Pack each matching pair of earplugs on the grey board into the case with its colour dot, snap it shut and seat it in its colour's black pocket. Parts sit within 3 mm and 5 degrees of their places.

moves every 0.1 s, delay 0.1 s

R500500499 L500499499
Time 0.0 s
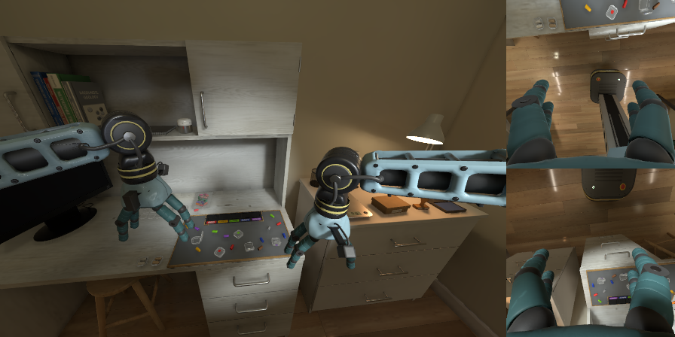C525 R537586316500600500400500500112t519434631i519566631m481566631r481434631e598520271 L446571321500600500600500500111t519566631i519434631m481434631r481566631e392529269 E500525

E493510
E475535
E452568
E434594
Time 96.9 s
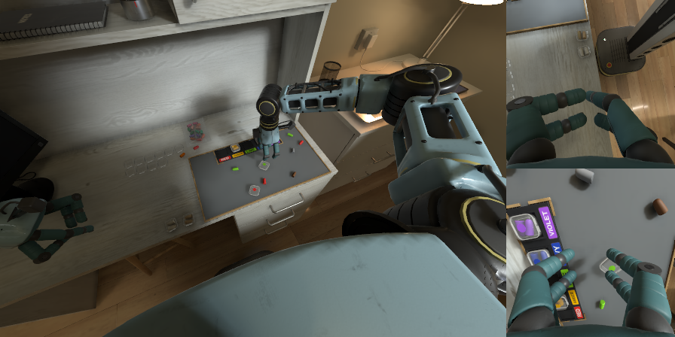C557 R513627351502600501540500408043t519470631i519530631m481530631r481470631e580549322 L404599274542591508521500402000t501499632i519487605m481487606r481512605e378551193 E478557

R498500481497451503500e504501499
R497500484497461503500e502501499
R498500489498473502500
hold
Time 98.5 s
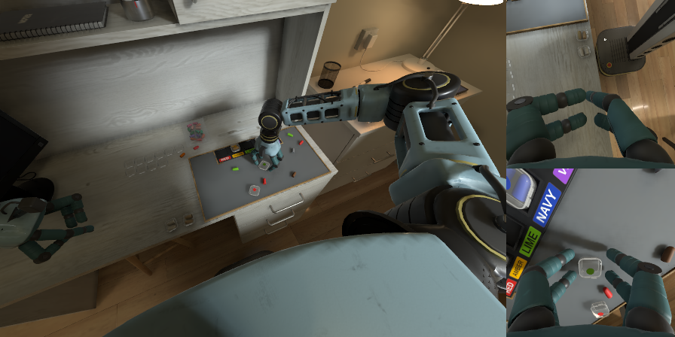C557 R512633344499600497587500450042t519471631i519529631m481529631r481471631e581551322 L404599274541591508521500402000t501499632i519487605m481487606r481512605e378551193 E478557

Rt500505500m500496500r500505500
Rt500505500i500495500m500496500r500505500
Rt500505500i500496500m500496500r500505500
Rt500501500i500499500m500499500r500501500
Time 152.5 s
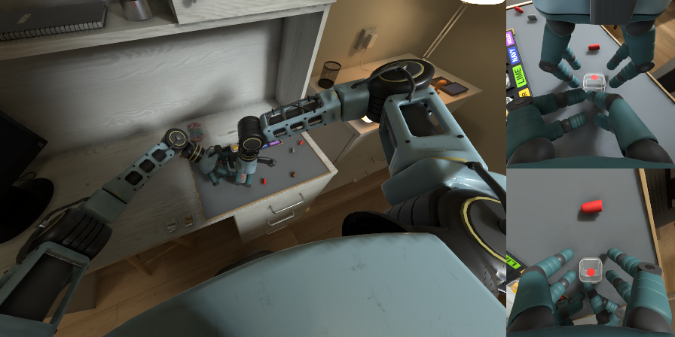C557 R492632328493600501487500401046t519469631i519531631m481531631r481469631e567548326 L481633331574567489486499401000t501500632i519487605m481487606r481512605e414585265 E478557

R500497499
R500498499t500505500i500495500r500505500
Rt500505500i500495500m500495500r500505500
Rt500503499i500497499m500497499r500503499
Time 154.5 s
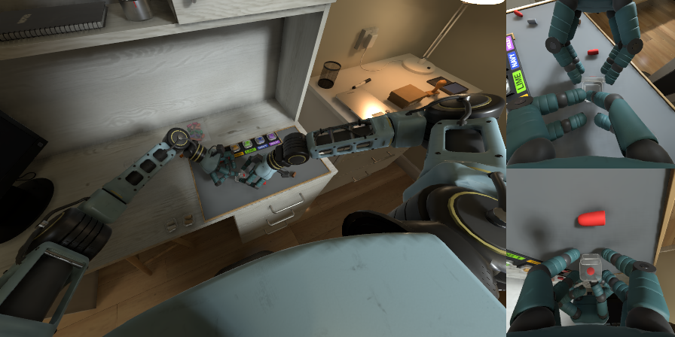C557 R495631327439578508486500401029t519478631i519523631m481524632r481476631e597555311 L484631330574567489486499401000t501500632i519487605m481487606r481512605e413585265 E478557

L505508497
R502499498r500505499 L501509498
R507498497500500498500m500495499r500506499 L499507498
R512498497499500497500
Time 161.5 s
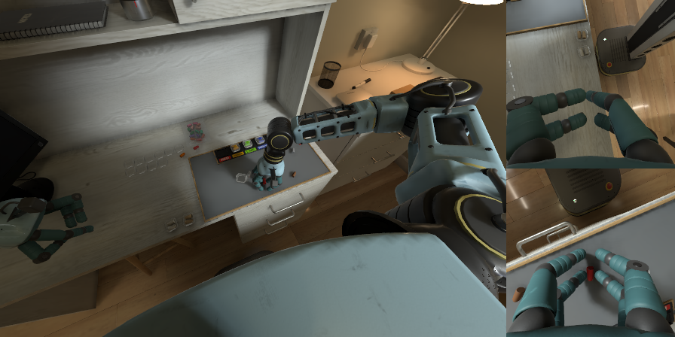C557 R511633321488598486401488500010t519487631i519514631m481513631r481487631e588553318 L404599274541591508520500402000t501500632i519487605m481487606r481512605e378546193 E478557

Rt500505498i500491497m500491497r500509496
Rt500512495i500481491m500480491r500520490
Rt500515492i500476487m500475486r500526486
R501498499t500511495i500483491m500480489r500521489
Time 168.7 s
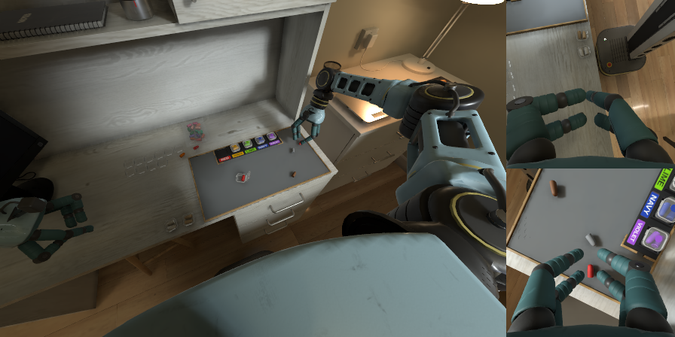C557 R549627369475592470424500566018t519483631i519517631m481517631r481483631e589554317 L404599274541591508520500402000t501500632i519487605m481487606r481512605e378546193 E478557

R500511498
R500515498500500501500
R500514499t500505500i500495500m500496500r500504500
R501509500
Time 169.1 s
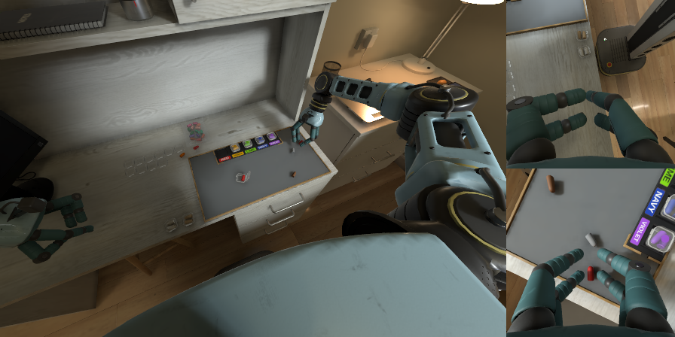C557 R549631369474592470424500566016t519484631i519516631m481517631r481483631e588556317 L404599274541591508520500402000t501500632i519487605m481487606r481512605e378546193 E478557

R501505499m500496500r500504500
Rt500504500i500495500m500496500r500504500
Rm500496500r500504500
Rt500503499i500496499m500496499r500504499
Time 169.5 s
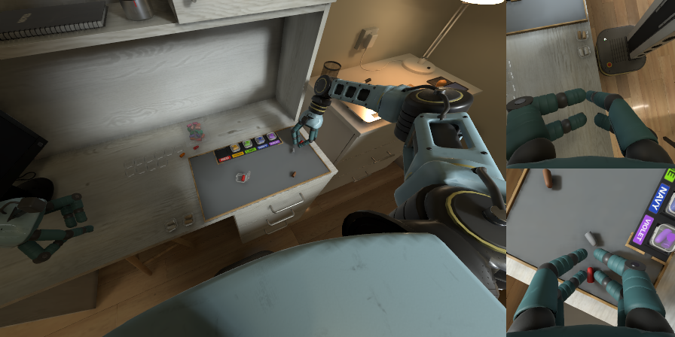C557 R549632369474592470424500565006t519489631i519511631m481512631r481487631e588556318 L404599274541591508520500402000t501500632i519487605m481487606r481512605e378546193 E478557

Rt500509496i500487494m500487494r500513494
Rt500502499i500496499m500497499r500503499
R500497499t500505498i500491496m500491496r500509496
R500487499t500508496i500486493m500485493r500514493e502492499
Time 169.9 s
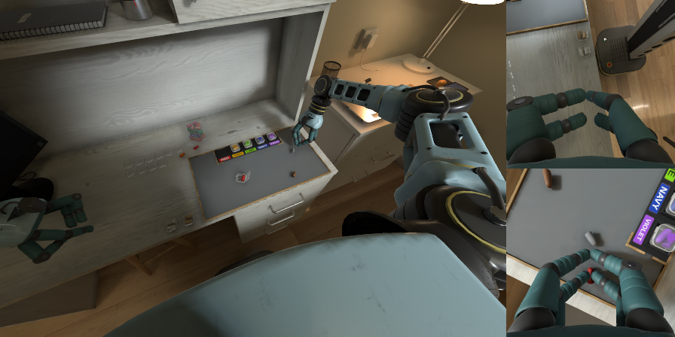C557 R549632369474592470424500566000t519493630i519506630m481509630r481491630e588556317 L404599274541591508520500402000t501500632i519487605m481487606r481512605e378546193 E478557

R500474499t500508496i500487493m500486493r500514493e504486499
R497461497t500507497i500489494m500488494r500512494e508484496
R492455492t500506498i500490495m500489495r500511495e510484495
R477462480498495498500i500491496e505487497
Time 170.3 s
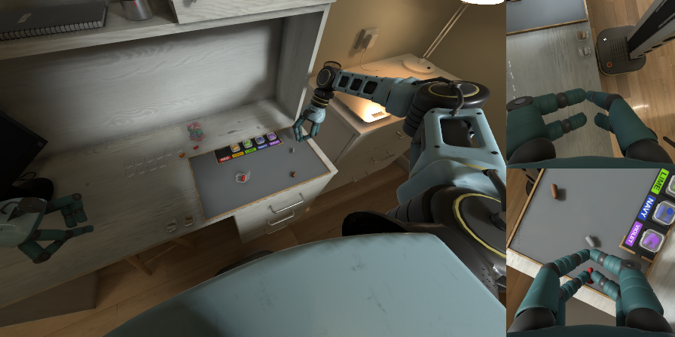C557 R548621369474592471425499566000t519493629i519505629m481508629r481492629e591551316 L404599274541591508520500402000t501500632i519487605m481487606r481512605e378546193 E478557

R462474468497490497500t500506498m500490496e499490502
R449487458496487496500t500497502i500505502m500502502r500498502e490494506
R444495453496486495500e485496509
R441499450496486495500m500502501r500498502e478497513
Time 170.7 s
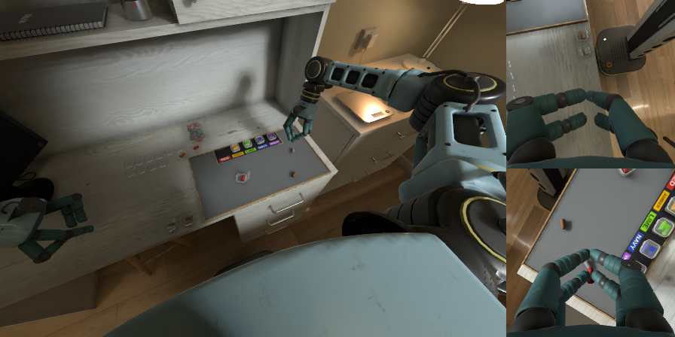C557 R533615356482592465417505555000t519492631i519508630m481510631r481490631e590548317 L404599274541591508520500402000t501500632i519487605m481487606r481512605e378546193 E478557

R441500449496486495500t500499500m500501501r500500501e473498515
R440500449496485495500e466499517
R440500449497485495500m500499500r500501500e461499517
R440500449497485495500r500501499e454498517
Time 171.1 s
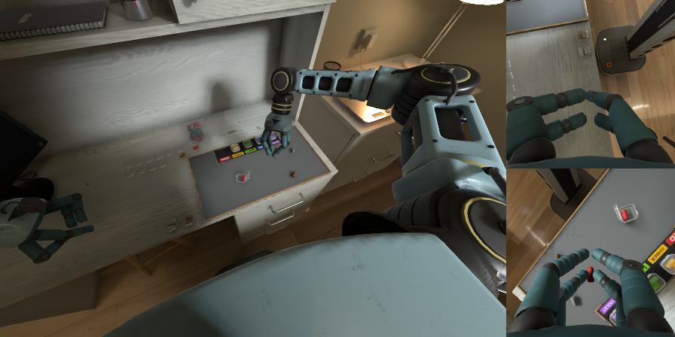C557 R513615340495591460409513540003t519491631i519509631m481511632r481489632e579548322 L404599274541591508520500402000t501500632i519487605m481487606r481512605e378546193 E478557

R440500449497486495500
R440500449497486495500m500499499
R442501450498486495500
R448508455498487496500m500499499r500501500e439506505
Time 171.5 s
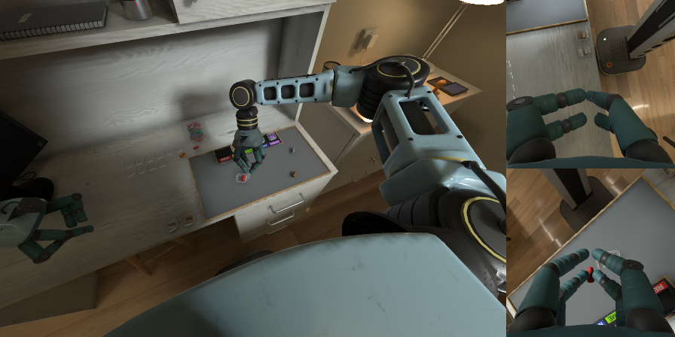C557 R493615323509590458405520524003t519491631i519510631m481510631r481489631e560548327 L404599274541591508520500402000t501500632i519487605m481487606r481512605e378546193 E478557

R457516463499488497500
R475523479499492498500
R491525493r500502499
R501518501m500498499
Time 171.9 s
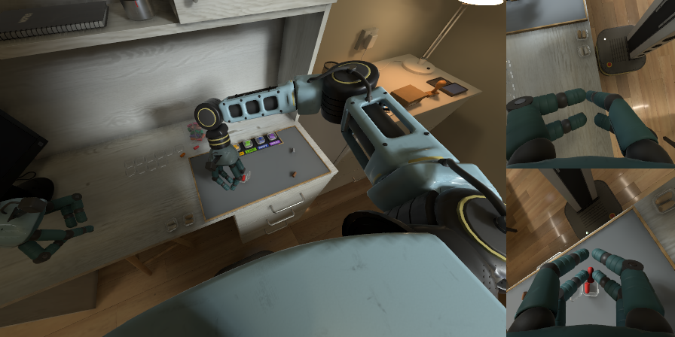C557 R482622314517589458404524513003t519491631i519510631m481510631r481490631e546551327 L404599274541591508520500402000t501500632i519487605m481487606r481512605e379546193 E478557

R503510501
hold
hold
Rm500499500
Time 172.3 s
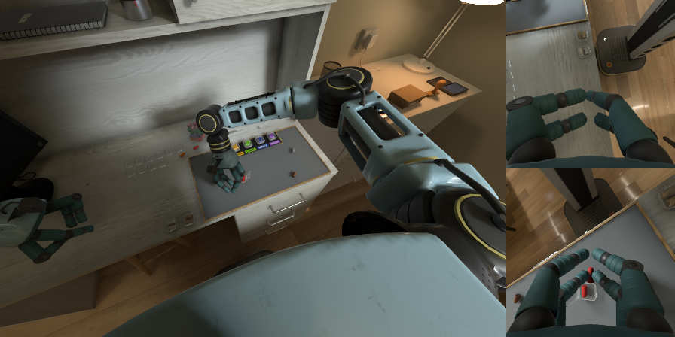C557 R482624314517589458404524513003t519491631i519510631m481510631r481490631e546553327 L404599274541591508520500402000t501500632i519487605m481487606r481512605e378546193 E478557

Rr500502500
hold
Rm500498500
R502500500
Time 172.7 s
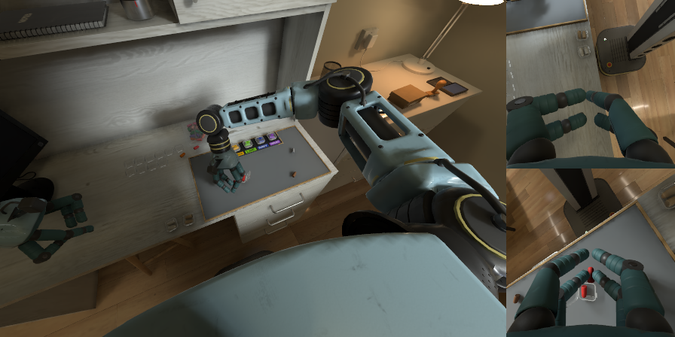C557 R482624315516589458404524513003t519491631i519510631m481510631r481490631e546553327 L404599274541591508520500402000t501500632i519487605m481487606r481512605e378546193 E478557

hold
hold
R502499500r500502499
hold
hold
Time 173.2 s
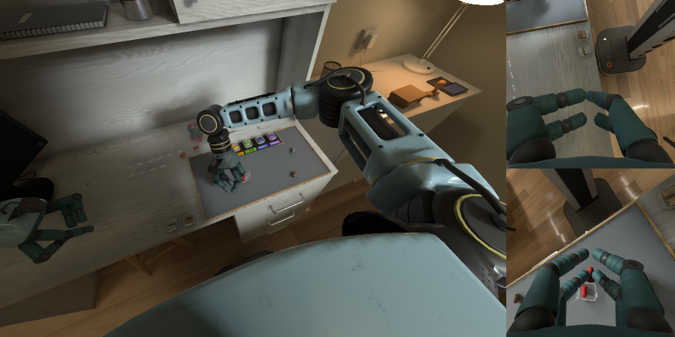C557 R483624315516589458404524513003t519491631i519510631m481510631r481491631e546553327 L404599274541591508520500402000t501500632i519487605m481487606r481512605e378546193 E478557

Rm500498499
R502501505
R504503515r500501499
R506506523
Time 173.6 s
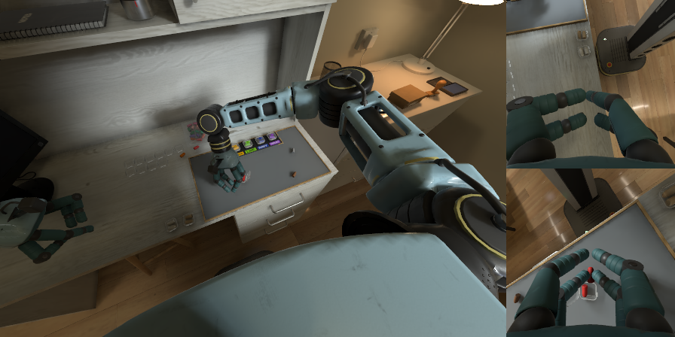C557 R483624316516589458404524513003t519491631i519510631m481510631r481491631e546553327 L404599274541591508520500402000t501500632i519487605m481487606r481512605e378546193 E478557

R507508525
R507510521
R507511514
R506510508t500495500i500504500m500504499r500496499
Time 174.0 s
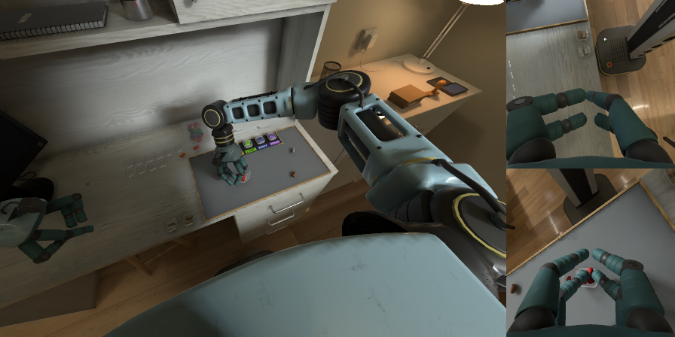C557 R485627324516589457404524513003t519491631i519510631m481509631r481490631e546555327 L404599274541591508520500402000t501500632i519487605m481487606r481512605e378546193 E478557

Rm500505499
R503502501i500504500m500505499r500495499
Rm500503500r500498500
Rm500501501r500499501
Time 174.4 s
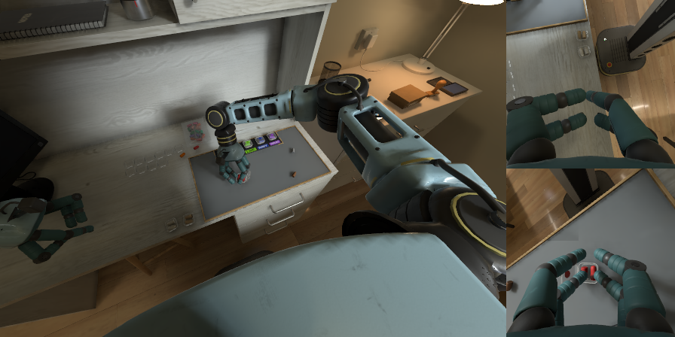C557 R486629325516589458404524513011t519486631i519513631m481514630r481486630e547556327 L404599274541591508520500402000t501500632i519487605m481487606r481512605e378546193 E478557

hold
R497494500
R490484501e488492500
R487475502499506501500t500488500i500513500m500512500r500488500e494488500
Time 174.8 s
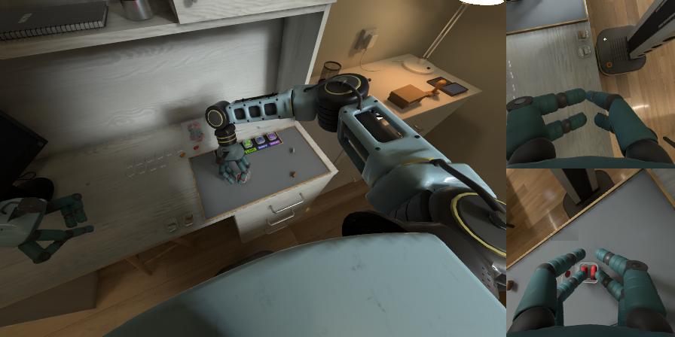C557 R485628325516589458404524513012t519486631i519514631m481514631r481486631e545555327 L404599274541591508520500402000t501500632i519487605m481487606r481512605e378546193 E478557

R490471502498516503500t500485500i500516500m500515500r500485500
R499475503496530506500
R508483503495543510500i500507500
R516490502494553512500e574499495
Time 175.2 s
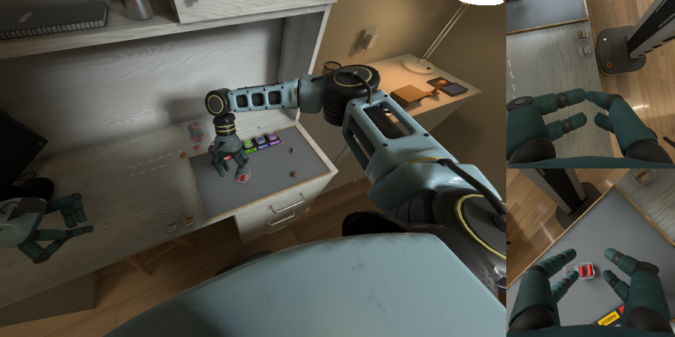C557 R482620326503589454408520533040t519472631i519528631m481527631r481473631e549552328 L404599274541591508520500402000t501500632i519487605m481487606r481512605e379546193 E478557

R522495502495557514500
R526497500497559515500
R527498500500559515500
R526499499503558515500
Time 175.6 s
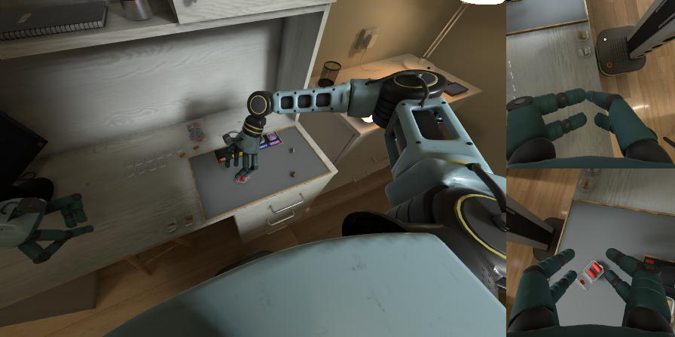C557 R489618327455583468453509588042t519471631i519529631m481529631r481471631e583552321 L404599274541591508520500402000t501500632i519487605m481487606r481512605e378546193 E478557

R524501498505556514500
R518502496505546513500
R513505495504532510500
R508506495502517506500
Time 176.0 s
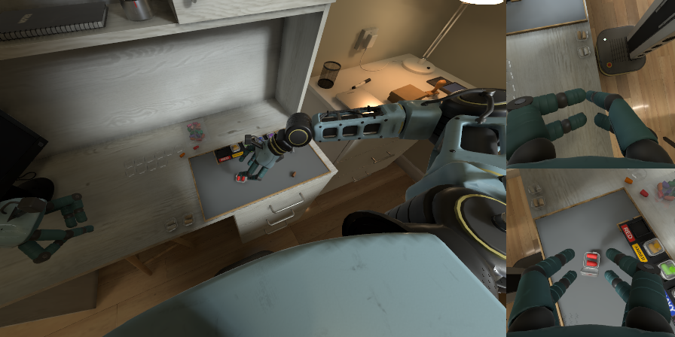C557 R495619328435576505508500600042t519471631i519529631m481529631r481471631e601553308 L404599274541591508520500402000t501500632i519487605m481487606r481512605e378546193 E478557

R505505498501508503500
hold
hold
hold
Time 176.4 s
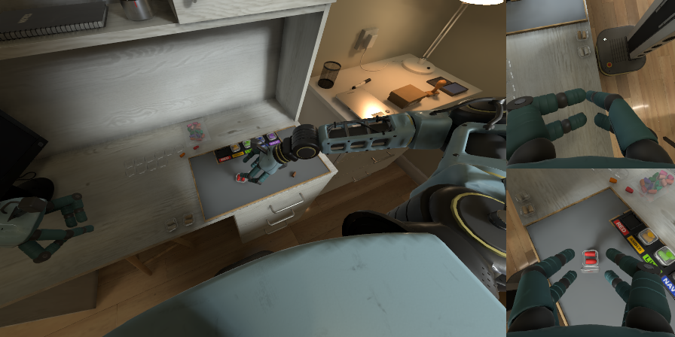C557 R496620328434574510515500599042t519471631i519529631m481529631r481471631e603553306 L404599274541591508520500402000t501500632i519487605m481487606r481512605e378546193 E478557

hold
R499504499500499500500
R497509499
R495512499e491501509
R495512500499499500500t500505500i500495500m500495500r500505500
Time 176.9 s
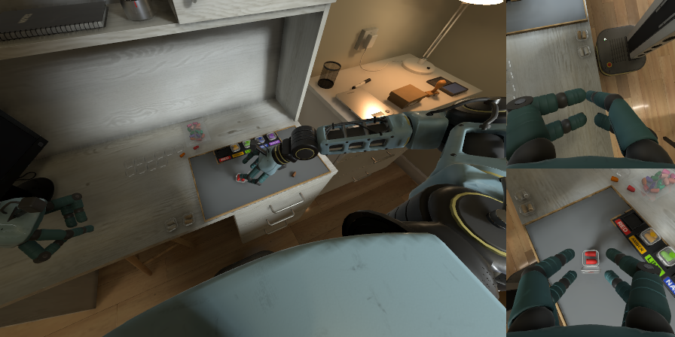C557 R495623328434574509514500599042t519471631i519529631m481529631r481471631e601554307 L404599274541591508520500402000t501500632i519487605m481487606r481512605e378546193 E478557

R497508500
R499505499t500505500i500495500m500495500r500505500
Rt500505500i500494500m500495500r500505500
Rt500505500m500495500r500505500
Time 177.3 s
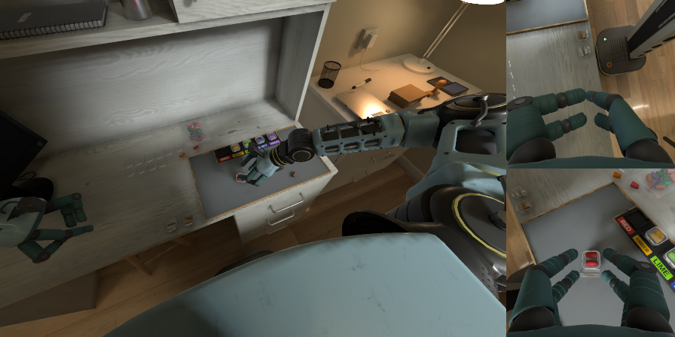C557 R494625328434574508513501599031t519477631i519524631m481525631r481475631e600554309 L404599274541591508520500402000t501500632i519487605m481487606r481512605e378546193 E478557

Rt500502499i500495499m500495499r500504499
Rt500508497i500486495m500484495r500515495
Rt500513494i500478490m500475489r500525490
R500499500500500499500m500475490
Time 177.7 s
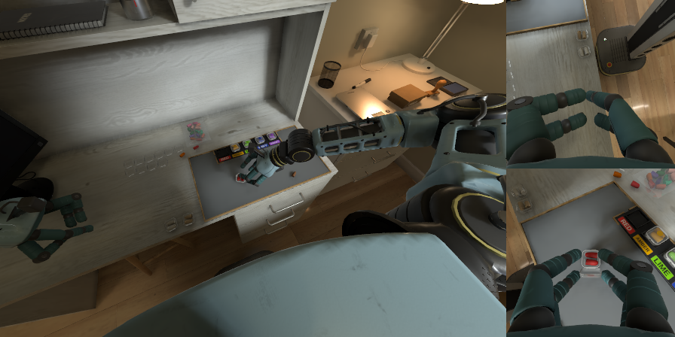C557 R494625328434574508513501599016t519483629i519515629m481523631r481477631e600554309 L404599274541591508520500402000t501500632i519487605m481487606r481512605e378546193 E478557

R498498500500500493500t500505498i500491496m500478491r500522492
R495497500499500487500t500490505i500516507m500498500r500503500
R492497501497500480500m500497500r500504500
R489498501497500475500
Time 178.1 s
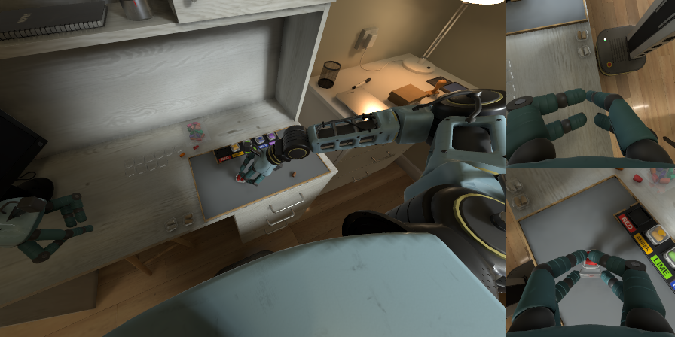C557 R493625328443582507513501599014t519483630i519513629m481524631r481476631e595552313 L404599274541591508520500402000t501500632i519487605m481487606r481512605e378546193 E478557

R488499501496500472500m500495500r500506500
R488500500497500471500m500494500r500507500
R489501501496500470500m500493499r500507499
R490502500497500470500m500492499r500508499e434487521
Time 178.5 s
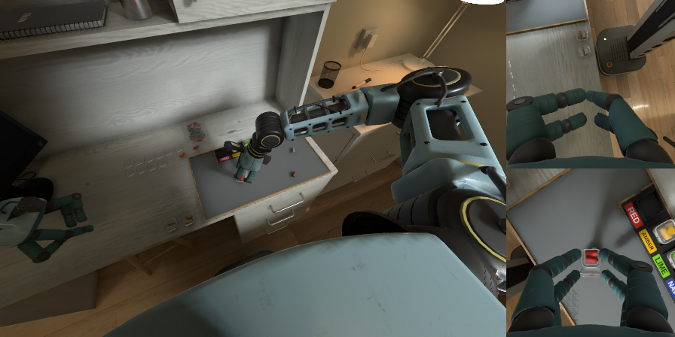C557 R490626328474596503513501599023t519480631i519520631m481524632r481477632e577548323 L404599274541591508520500402000t501500632i519487605m481487606r481512605e378546193 E478557

R490503500496500471500m500491498r500508498e432489515
R490504500497500471500m500490498e433494510 Le500500500
R491505501497500473500r500509497e437499504
R491505500498500477500t500497500i500503500m500492497r500506497 Le500496501
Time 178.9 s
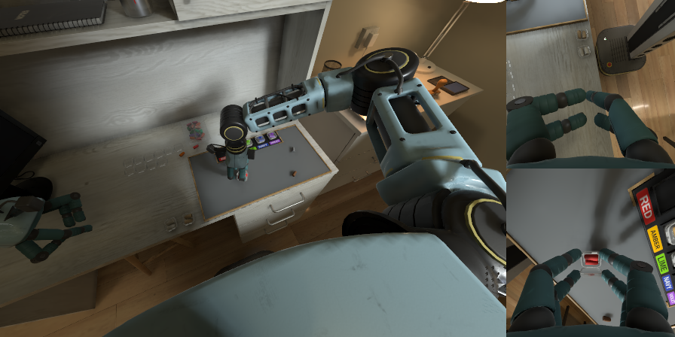C557 R487626329508600498514501599023t519480631i519520631m481524632r481477632e555545328 L404598274541591508520500402000t501500632i519487605m481487606r481512605e378546193 E478557

R491506500499500487500
R490505500500500499500i500503500
R491506501502500511500m500493497
R493505501503500521500t500501500i500499500m500494498r500505499
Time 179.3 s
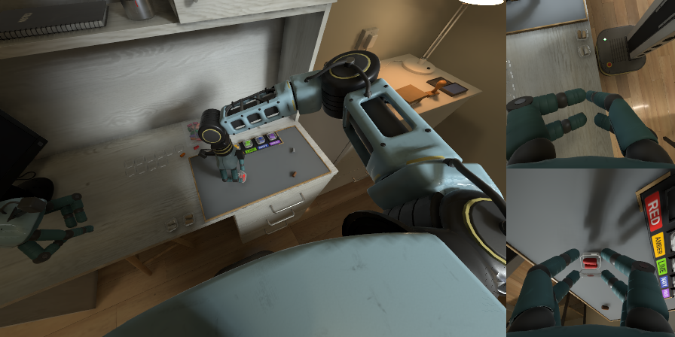C557 R484629329515599497514501599029t519477631i519523631m481523631r481476631e547547327 L404599274541591508520500402000t501500632i519487605m481487606r481512605e379546193 E478557

R495504501504500528500t500505498i500491497m500490497r500510497
R497503500504500532500t500512497i500481494m500481494r500519494
R499501499504500528500t500517494i500474489m500472489r500528489
R500500499503500522500t500513495i500480491m500472488
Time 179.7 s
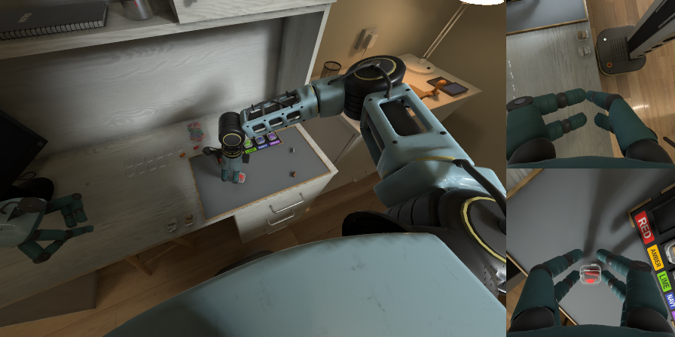C557 R481631329483599502514500599003t519488628i519507626m481522631r481477631e562549327 L404599274541591508520500402000t501500632i519487605m481487606r481512605e378546193 E478557

R500502499502500514500t500492503i500513505m500498500r500503500
R500505499m500498500r500504500
Ri500516506m500497500r500505500
Rm500495499r500506499
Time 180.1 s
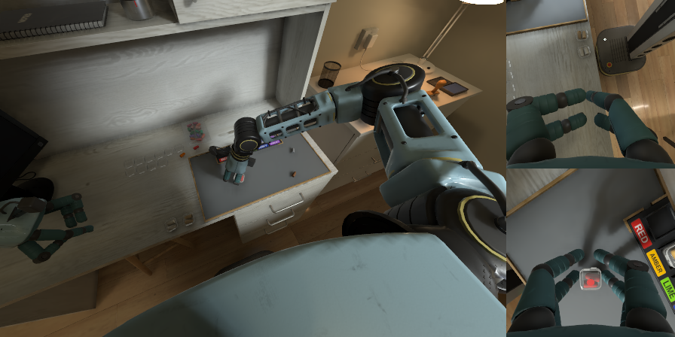C557 R481632329472596504514500599020t519481631i519517631m481524632r481476632e568551326 L404599274541591508520500402000t501500632i519487605m481487606r481512605e378546193 E478557

Rm500494499r500507499
Rm500493499r500508499
Rr500508498
Rm500492499r500509498
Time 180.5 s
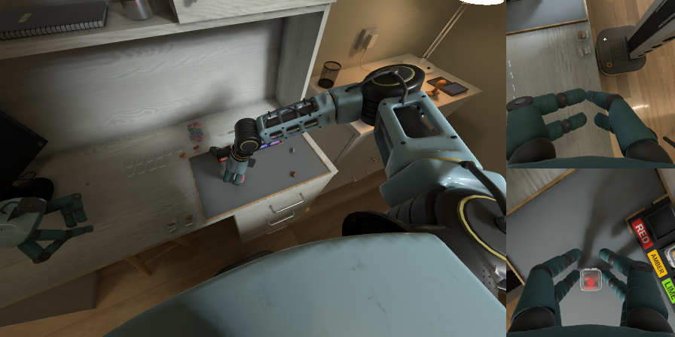C557 R481632329471596504514500599023t519480631i519520631m481524632r481477632e568551326 L404599274541591508520500402000t501500632i519487605m481487606r481512605e378546193 E478557

R501493500m500491498
R501482500m500490498r500510498
R499474502500493500500t500497500i500503500m500493497r500507497
R496474506500480499500m500492497
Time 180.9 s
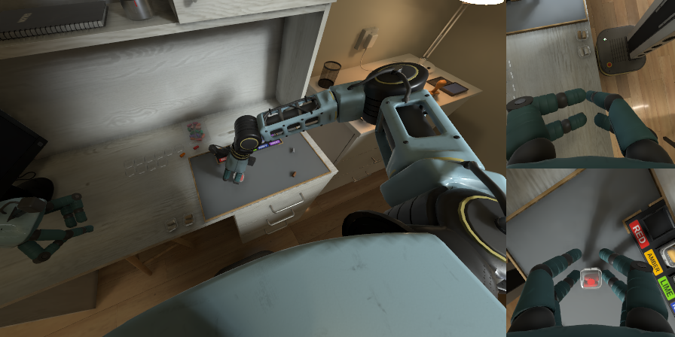C557 R481627330471596503512500599024t519480631i519520631m481524632r481477632e569549326 L404599274541591508520500402000t501500632i519487605m481487606r481512605e378546193 E478557

R492481512500465498500
R489489516500453497500
R488495519501446496500r500508498
R488499519501442497500e463506505
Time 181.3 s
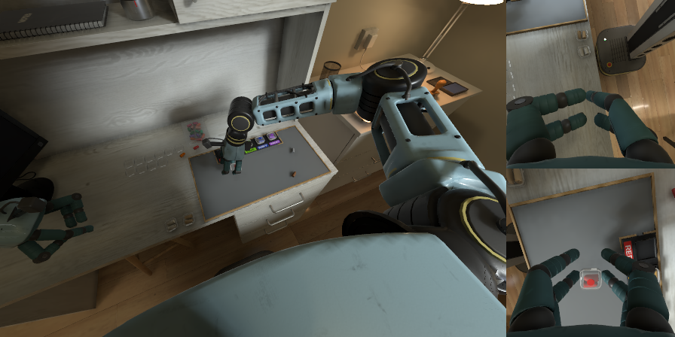C557 R477622334476597491464500593029t519477631i519522631m481523631r481476631e563549327 L404599274541591508520500402000t501500632i519487605m481487606r481512605e378546193 E478557

R489500520502441497500
R490499520503440498500
R492499521504441498500m500492497r500509497
R493500522504441499500e459504497
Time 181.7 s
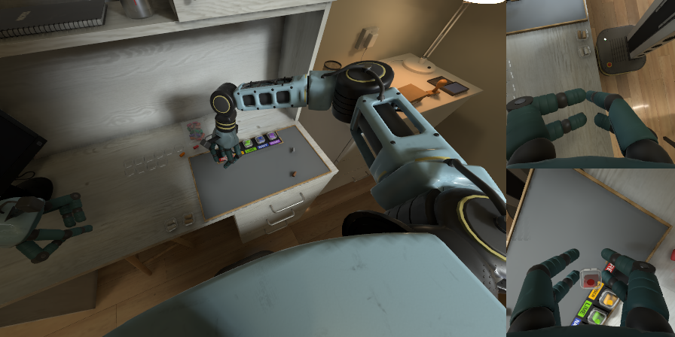C557 R474622341490598481412501548029t519477631i519523631m481523631r481476631e550551328 L404598274541591508520500402000t501500632i519487605m481487606r481512605e379546193 E478557

R494501523504442499500m500491497
R495501524504443500500
R496504521504450500500m500491498r500509498
R497506517504461501500
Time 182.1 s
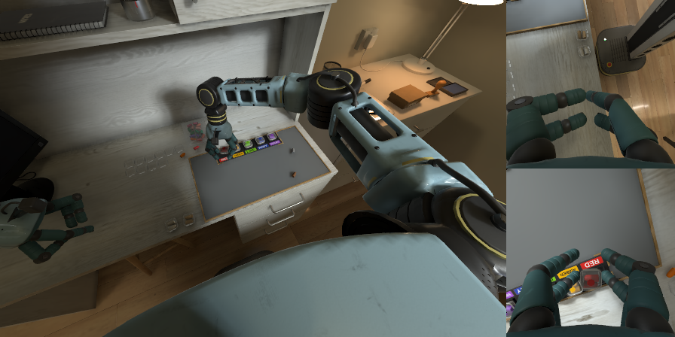C557 R472623349503598482401500484029t519477631i519523631m481524631r481477631e538553326 L404599274541591508520500402000t501500632i519487605m481487606r481512605e379546193 E478557

R499511512503474501500
R500516507m500490498
R501516502r500510498
R501510501
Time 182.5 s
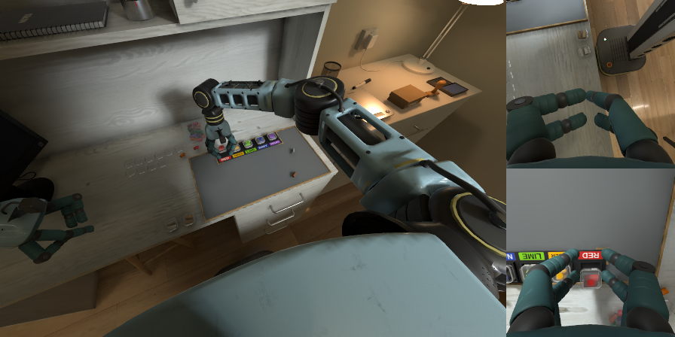C557 R471628353506599485408500462029t519477631i519523631m481523631r481477631e533556324 L404599274541591508520500402000t501500632i519487605m481487606r481512605e379546193 E478557

Rm500490498
R501501499501500500500
R501500499
Rm500489497
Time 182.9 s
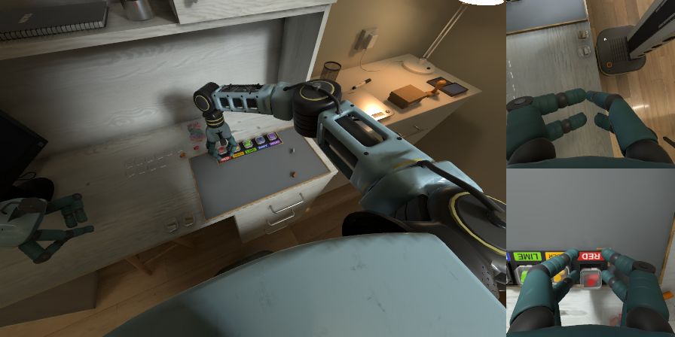C557 R471629353507599486408501462029t519477631i519523631m481523631r481477631e533557324 L404599274541591508520500402000t501500632i519487605m481487606r481512605e379546193 E478557

hold
R501501499500500501500r500511497
R501502498
R502504498
R502504498
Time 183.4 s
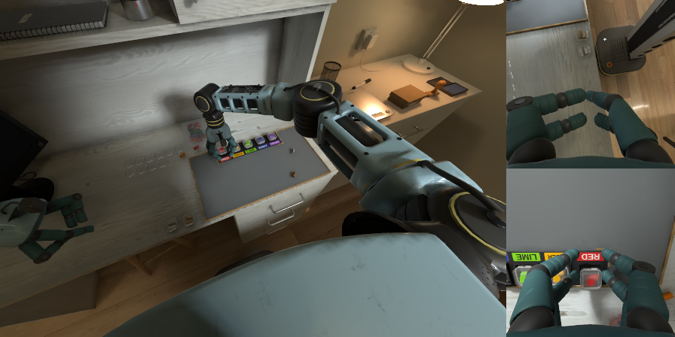C557 R471630353506599486408500462029t519477631i519523631m481523631r481477631e534557324 L404599274541591508520500402000t501500632i519487605m481487606r481512605e379546193 E478557

R501504499
R501503500
R501502500m500488497
R501501500t500494500i500506500m500495498r500505498
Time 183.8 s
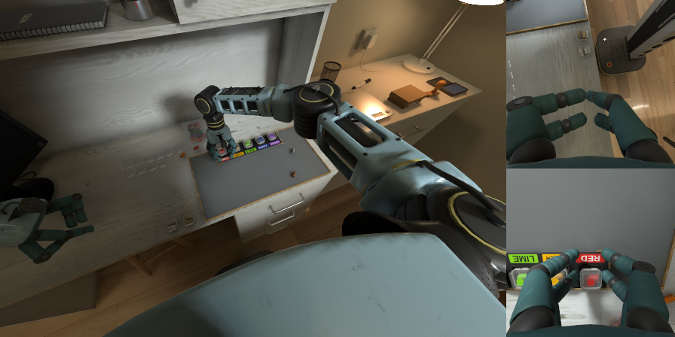C557 R471631352506599486408500462029t519477631i519523631m481523631r481477631e533558324 L404599274541591508520500402000t501500632i519487605m481487606r481512605e379546193 E478557

Rm500496498r500504498
Ri500506500m500497498r500503498
Rm500498498r500502498
Rm500499499r500501499
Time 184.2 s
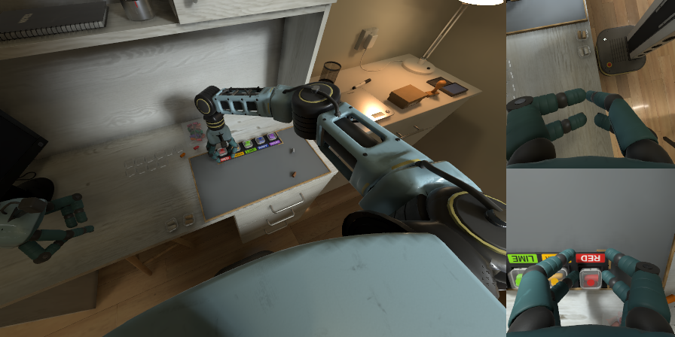C557 R471632353506599486408500462041t519471631i519529631m481524630r481476630e533558324 L404599274541591508520500402000t501500632i519487605m481487606r481512605e379546193 E478557

Rm500500499r500500499
hold
Rm500501500r500499500
Rm500502500
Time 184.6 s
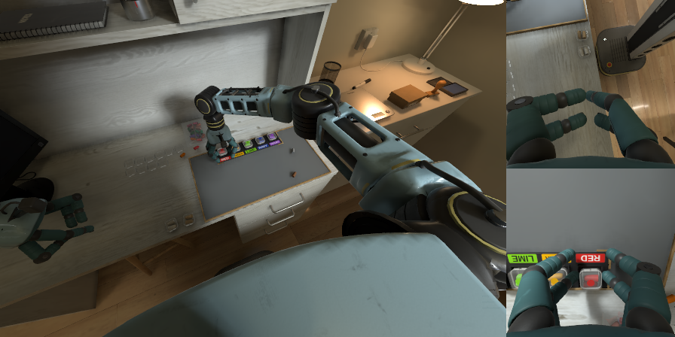C557 R471632353506599486408500462042t519471631i519529631m481525630r481475630e533558324 L404599274541591508520500402000t501500632i519487605m481487606r481512605e379546193 E478557

Rm500502501r500498501
Rm500503501r500497501
Rm500503501r500497501
hold
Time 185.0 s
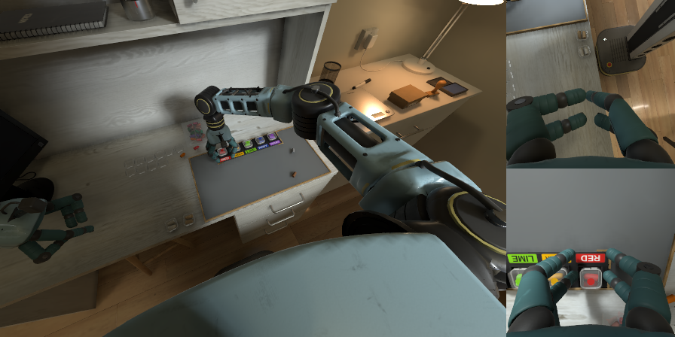C557 R471632353506599486408500462042t519471631i519529631m481528631r481473631e533558324 L404599274541591508520500402000t501500632i519487605m481487606r481512605e379546193 E478557

R502494499
R502483499e502488502
R507472500t500488500i500512500m500512500r500488500
R516464502499500500500t500476500i500523500m500524500r500476500 L501499499
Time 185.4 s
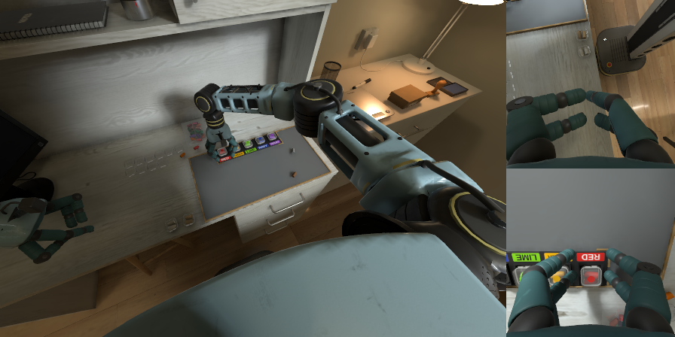C557 R472627353506599486408500462046t519469631i519531631m481530631r481470631e535555325 L404599274541591508520500402000t501500632i519487605m481487606r481512605e379546193 E478557

R530460504497500499500t500466500i500534500m500534500r500466500
R545458506496500499500t500477501i500528500m500528500r500472500
R554457507495500498500t500485499i500518499m500518499r500482499
R557458508495500498500
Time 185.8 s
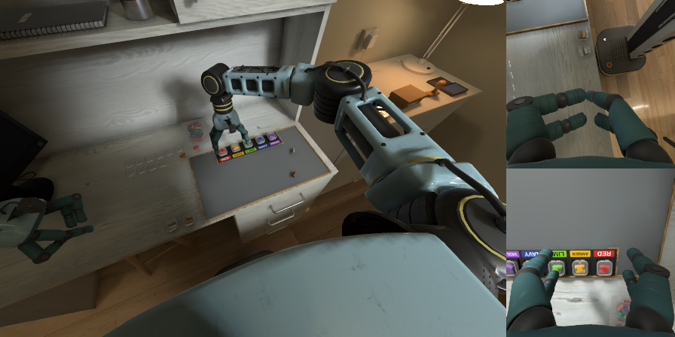C557 R484613354507598483408499462111t519437632i519564632m481563632r481437632e548548327 L404599274541591508520500402000t501500632i519487605m481487606r481512605e379546193 E478557

R551463507495500498500e536482500
R541471506496500498500
R528480503r500499500
hold
